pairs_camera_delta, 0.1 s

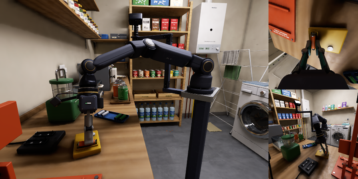R -144 154 396, 5 99 -11, -36 12 93, 13. Camera 288, 0 -97 -24

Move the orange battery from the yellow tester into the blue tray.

position x=+1 y=+2 z=+1 rotation rx=+0.0 ry=-0.1 rz=+0.1 grip=-13
